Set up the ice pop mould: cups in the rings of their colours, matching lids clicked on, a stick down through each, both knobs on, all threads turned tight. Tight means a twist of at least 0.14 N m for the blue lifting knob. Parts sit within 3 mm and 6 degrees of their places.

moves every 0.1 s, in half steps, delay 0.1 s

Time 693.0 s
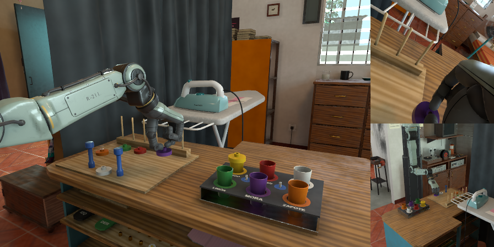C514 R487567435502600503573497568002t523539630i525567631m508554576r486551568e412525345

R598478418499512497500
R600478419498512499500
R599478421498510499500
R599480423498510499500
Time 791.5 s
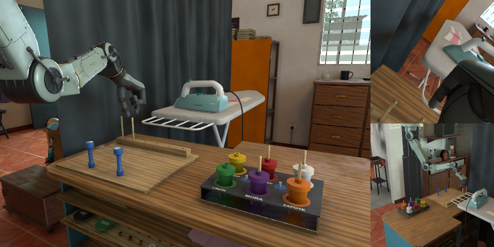C514 R445550505504600506554493584017t519531649i520581650m508553589r486549580e417511391

R500524500i501493500
R500530500500498500500t500505500i501493500
R501528498t500504500i501494500
R500518500t500504500i501494500
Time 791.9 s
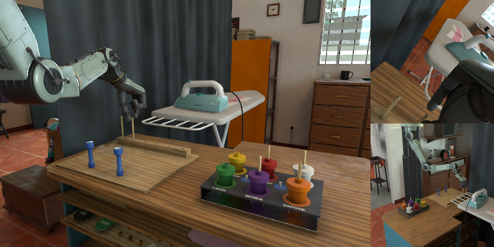C514 R445555505504600505554493584008t520536649i521574651m508553589r486549580e417511390

R500508500t500505500i501494500
R500502500t499505500i500494500
Rt499505500i500494500
Rt500505500i500495500
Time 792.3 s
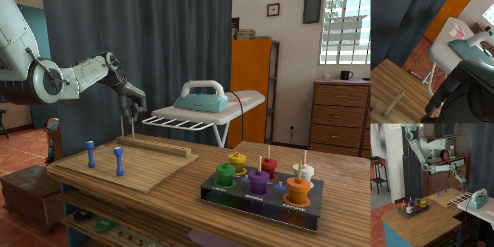C514 R445558505504600505553493584000t520542649i522567651m508553589r486549580e417511390

Rt501502499
Rt501506498i501492497m500500498r500500498
Rt502511496i502490496m500500496r500500496
Rt501513496
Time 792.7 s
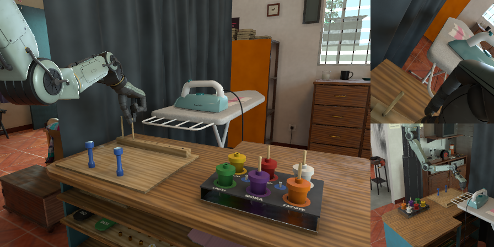C514 R445558505504600506554493584000t519542649i522563651m508553589r486549579e417511390

R500498500t501511497i501495498m500500496r500500497
R500486500t501510497i500497498m500500496r500500497
R500472500t501509497i500498498m500500496r500500497
R500460500i500498499m500500496r500501497
